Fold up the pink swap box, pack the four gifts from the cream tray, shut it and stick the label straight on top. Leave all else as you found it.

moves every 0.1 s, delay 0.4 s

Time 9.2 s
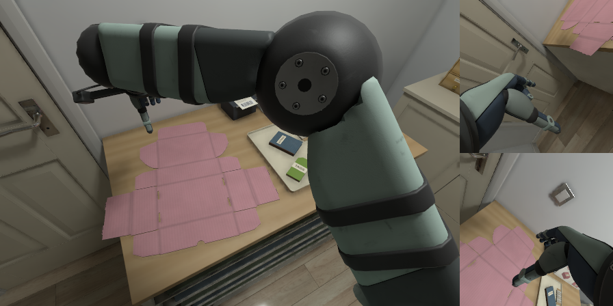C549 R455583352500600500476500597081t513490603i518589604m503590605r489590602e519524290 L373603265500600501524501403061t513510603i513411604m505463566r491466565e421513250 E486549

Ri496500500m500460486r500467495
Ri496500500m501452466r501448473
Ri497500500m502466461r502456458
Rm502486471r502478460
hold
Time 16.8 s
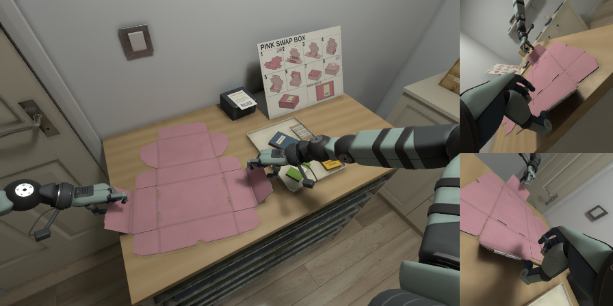C549 R524642355469595507407468520028t515513590i513570591m505537562r492534555e596561306 L423643326529595512412531465032t512491591i513432592m505463561r492466555e403559277 E486549

R494492496500494501500t499495500 L504490501500499499500
R500489501500495492500 L498489502497498508500
R498487504500495488500t499498500 L499488507495496512500
R494488505500495488500t498500500 L502489510495495511500t500501500
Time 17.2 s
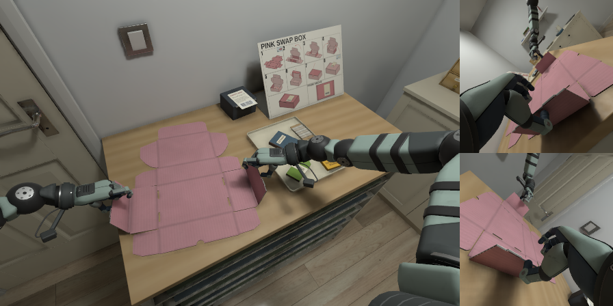C549 R519638352453588504412452507028t516512590i513570591m505537562r492534555e597566306 L429639327544588518418548467032t512491591i513431591m505463562r492466555e396563272 E486549

R494492503500496492500t498501500 L502493507497496507500
R498497501
L500499499
hold
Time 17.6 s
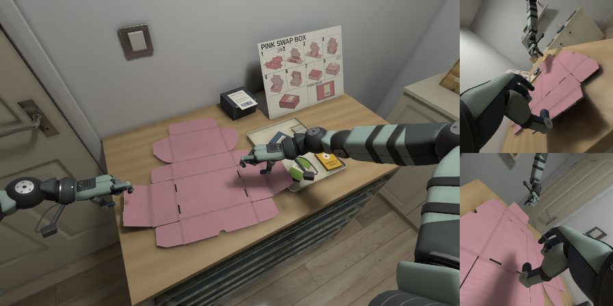C549 R517635352459591500409459500032t514508591i513570591m505537562r492534555e593561307 L430635329537591516417541463031t513490591i513431591m505463562r492466555e400555273 E486549

hold
hold
R501499498
L500499498
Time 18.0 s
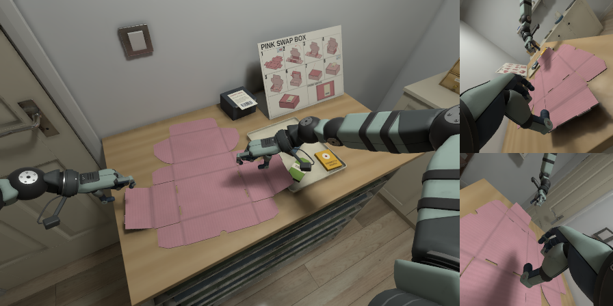C549 R516633353466594498406466497032t513509591i513570591m505537562r492534555e590557309 L430634331531594515416534459031t513491591i513431591m505463562r492466555e403550273 E486549

R500499498
L501499498
hold
hold
R501502513500506497500 L508501513499499503500
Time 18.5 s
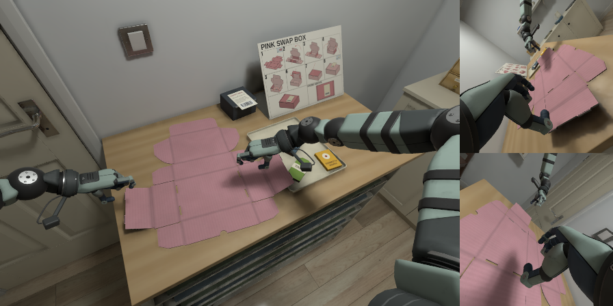C549 R516633353466594498406466497031t512509591i513570591m505537562r492534555e590557308 L430633331531594515416534459031t513491591i513431591m505463562r492466555e403550273 E486549

R501505528500512494500 L516503526498498505500
R501506534499515493500e486505509 L520504532497498506500
R501507534499516493500e486506509 L519504532497498506500
R502506532499515493500 L517505530497498506500
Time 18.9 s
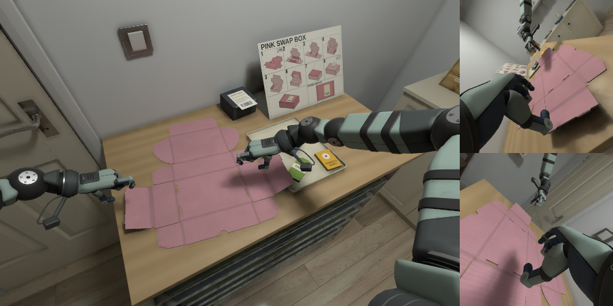C549 R516633353466594499406466498031t512509591i513570591m505537562r492534555e590557309 L430634332530594515416534458031t513491591i513431591m505463562r492466555e403550273 E486549

R502507530499515493500 L514510526497498506500
R501517528499515494500 L509520522497498506500
R501528525499515494500 L504528518498498506500
R502533523498516495500 L502532516498497506500
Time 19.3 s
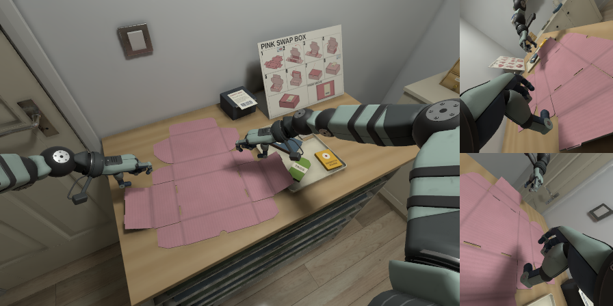C549 R517636368476597504405476520031t512509591i513570591m505537562r492534555e585558311 L438635345522597511414524455031t513491591i513431591m505463562r492466555e411552280 E486549

R503530521499515495500 L501529514498497505500
R502518512500509497500 L501518508
R500505503500503499500 L501505501500500501500
hold
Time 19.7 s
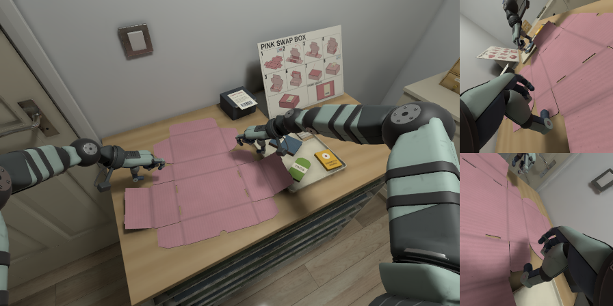C549 R518645381487599505410486542031t512509591i513570591m505537562r492534555e577563316 L442645355513599507414514451031t513491591i513431591m505463562r492466555e417561286 E486549

L500498497
hold
hold
hold
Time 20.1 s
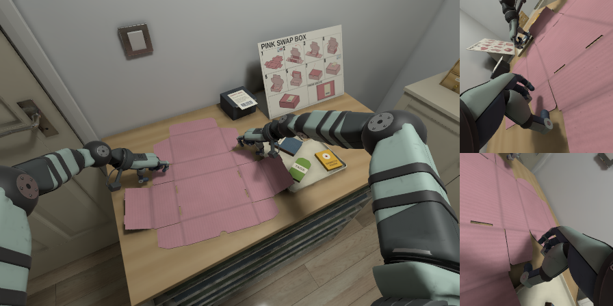C549 R519652386491599505415489552031t512509591i513570591m505537562r492534555e572569318 L442652358509599505414511449031t513491591i513431591m505463562r492466555e420570288 E486549

L499500499
hold
R500499499 L500499498
hold
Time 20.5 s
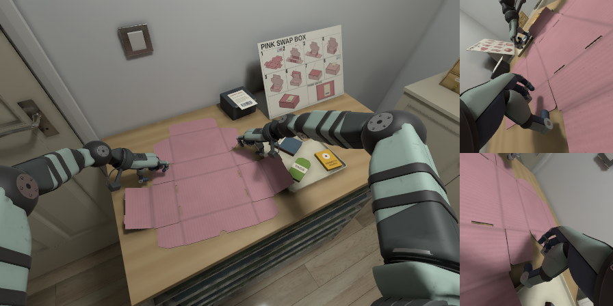C549 R519652386491599505415489552031t512509591i513570591m505537562r492534555e572569318 L442652359509599505414511450031t513491591i513431591m505463562r492466555e420570289 E486549

hold
R499505499 L501505499
R499512500 L501511499
R499515501 L501515500
R498513500 L502513501
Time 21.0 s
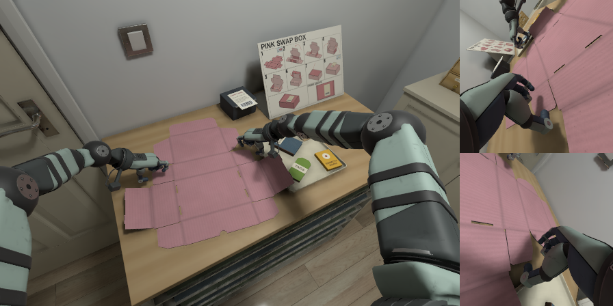C549 R519652386491599505415489552031t512509591i513570591m505537562r492534555e571569318 L442652359509599505414511449031t513491591i513431591m505463562r492466555e420570289 E486549

R494507498 L508507501
R492502496 L512502501
R494502496 L510502500t499500500
Lt500499500
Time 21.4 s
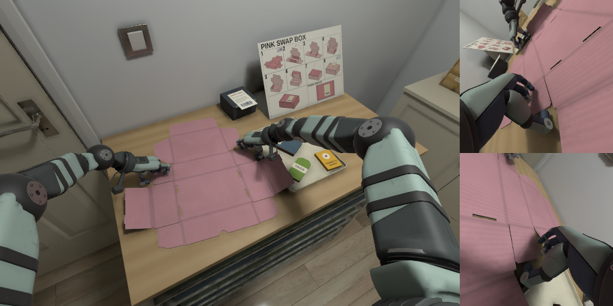C549 R518657387491599505415489552031t512509591i513570591m505537562r492534555e570573319 L442657359509599505414511449031t513491591i513431591m505463562r492466555e420575289 E486549

Rt504501500
Rt505501500 Lt501497499
R495502497500499500500 L503503499
R487502494500494501500t506502500 L495502497500498499500t501496499
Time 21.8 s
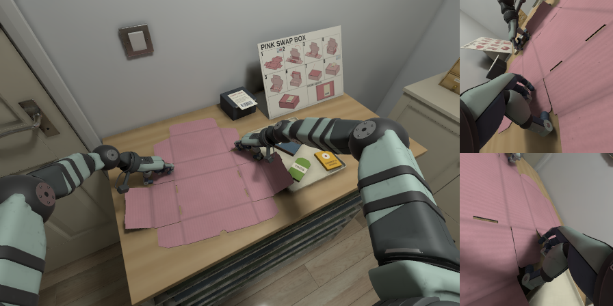C549 R517658387491599506415490552032t509508591i513570591m505537562r492534555e568574320 L444658361508599506414510449034t512493591i513431591m505463562r492466555e422577290 E486549

R477502490500489501500t506502499 L486502495500495499500t501496499
R471502487499486501500 L480502494500494499500t501496499
R470502486499486501500t508503499 L479502493500494499500
R470501485500486501500t509503499 L480501493500494499500
R470501485500486501500t510503499 L481501493500495499500
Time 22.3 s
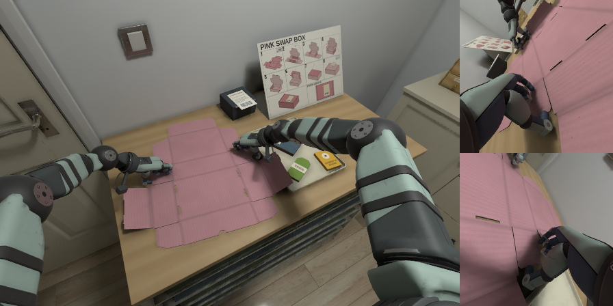C549 R514658386491599505412489547033t508508591i513570591m505537562r492534555e567574320 L442658360508600505415510448032t512492591i513431591m505463562r492466555e421576290 E486549

R470501485499486501500t510503499 L481501494501495499500t503498500
R472501486499486501500t509504498 L483501494501494499500t503498500
R480502489499491501500t508504498 L491501496
hold
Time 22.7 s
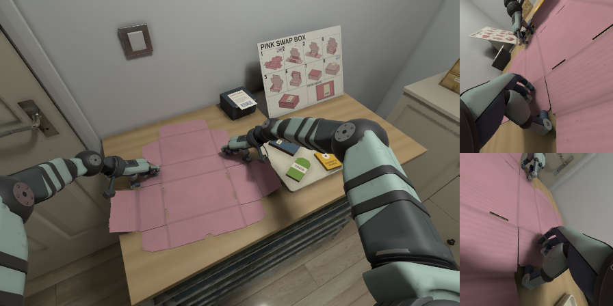C549 R505658382490599504405490528032t510508591i513570591m505537562r492534555e561576321 L432658358508600506420510440031t511490591i513431591m505463562r492466555e416574288 E486549

Rt506504498
Lt504497499
R493501494t505504498 L505501499
R495497493500501502500t504504498 L505497500501501498500
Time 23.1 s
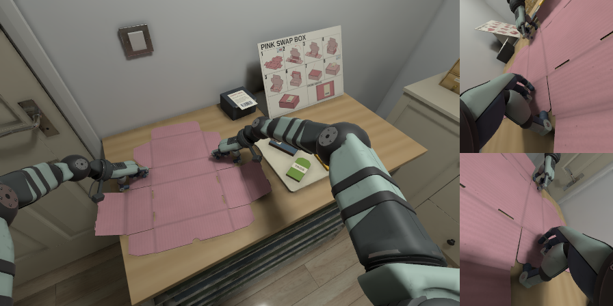C549 R498658379490600501401490513032t514508591i513570591m505537562r492534555e555578322 L425658356507599507424510436032t511491591i513431591m505463562r492466555e413572286 E486549

R498493493500501503500 L505492502t505497499
R498488494501501505500 L506487502503501495500
R497486495501501507500t502503498 L507484500505501493500t505496498
R495485495501500509500 L508485499507500492500
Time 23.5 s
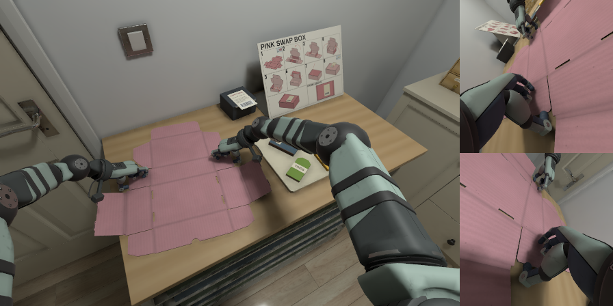C549 R498658379490600501401490513032t515509591i513570591m505537562r492534555e554578321 L425658356507599507424510436032t511491591i513431591m505463562r492466555e412572285 E486549

R494484495501500510500 L508485500507500492500
R498486497502501510500t499500499 L504486500507499492500t499501500
R497485498502501512500 L505485499508499491500t497503500
R495485497502500512500t498498500 L507485499508500490500
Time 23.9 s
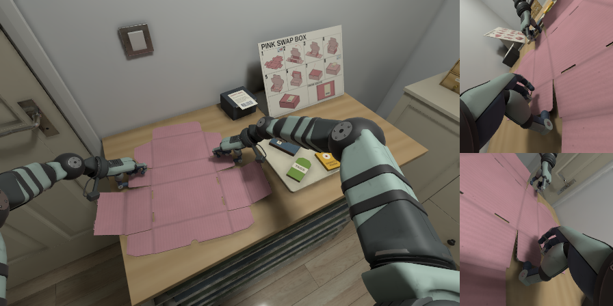C549 R498654377482598502403482515029t516511590i513570591m505537562r492534555e559575321 L426653357514598512424519438031t514490591i513431591m505463562r492466555e410572284 E486549

R493484496502500513500t497497500 L508485500508500490500t498502500
R491485495502500513500t497496500e511513498 L509486501509500491500
R490486496503501513500t497497500 L511487502509499491500
R487488496504501511500t498497500 L514489503508499493500
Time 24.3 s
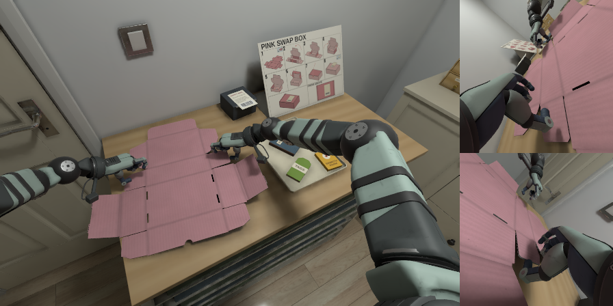C549 R495648377466594505407466514028t516513590i513570591m505537562r492534555e565575320 L429647358527594523428535440030t514490591i513431591m505463562r492466555e407571281 E486549

R485491496504502507500 L516492505507498497500
R481497496503502501500 L519498507503498502500
R478502497503503494500 L521503508499497507500
R476508497502507490500 L521508509497493509500
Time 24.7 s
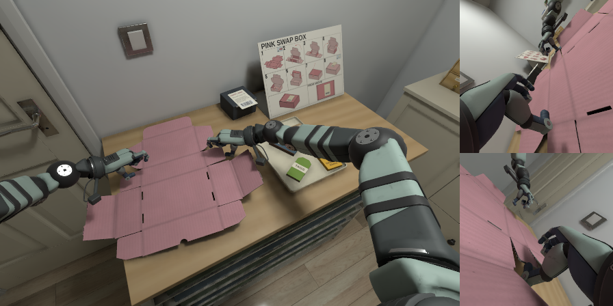C549 R491642376451587508414451513031t513510591i513570591m505537562r492534555e570579319 L433641359538587533433550445031t513491591i513431591m505463562r492466555e404574279 E486549

R477512498502511489500t501500499 L519511510496489511500
R482514498502513488500t501501499 L515513508495486511500
R486514499501515489500 L512514507495485510500
R487517499500516492500 L511517506496484507500
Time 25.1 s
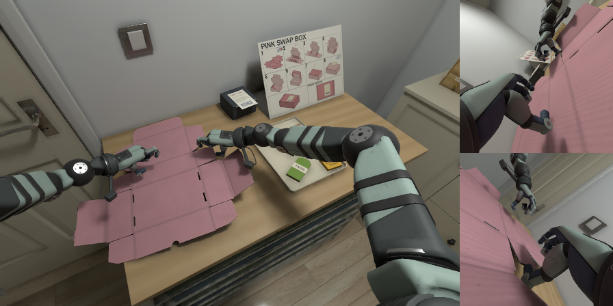C549 R482641375452586515415450514033t512508591i513570591m505537562r492534555e567578320 L442641363533586538434550444032t513491591i513431591m505463562r492466555e408570282 E486549

R488519498500515496500 L510518505498485503500
R493512498500510498500 L506512502499491501500
R499502499500503499500 L502502499
R504487500500498499500 L497488497499502501500
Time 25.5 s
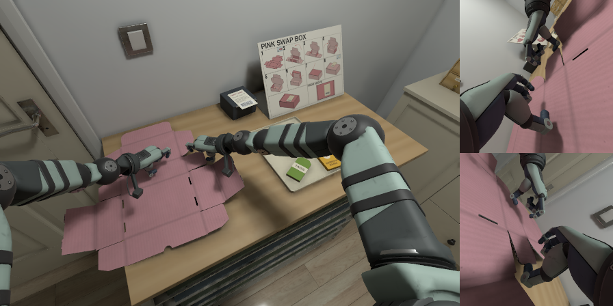C549 R475648375470592524413463532031t512509591i513570591m505537562r492534555e558573321 L447648367512592536441536428032t513491591i513431591m505463562r492466555e418562287 E486549

R509477500499494498500e509486499 L492477495498505502500
R513471498497492496500t500499500e510481499 L489471492496508502500
R516471497496490495500 L487471489494510501500
R520473494494489495500 L486473484493511501500
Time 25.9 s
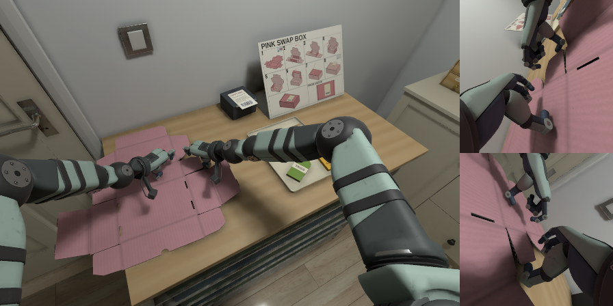C549 R472652375476593527415466541031t513509591i513570591m505537562r492534555e554575321 L449651368507593535449534421032t513491591i513431591m505463562r492466555e423562289 E486549

R524476490492488495500 L483476479491512500500
R528482485491488496500 L484482472490512499500
R529488483491489496500 L484488470490511498500
R520494488494493498500 L490493480493507499500
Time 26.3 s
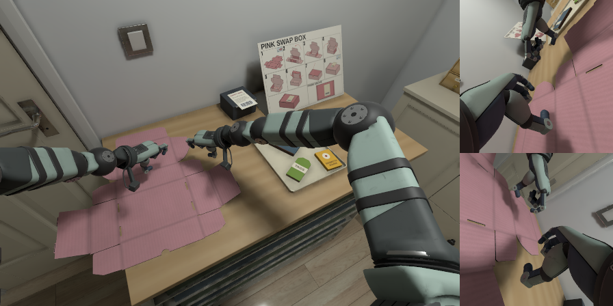C549 R478640375479596520409473531032t513509591i513570591m505537562r492534555e558566320 L444640365508596528438527426032t513491591i513431591m505463562r492466555e420554286 E486549

L497497493
R501500499 L500500499
hold
hold
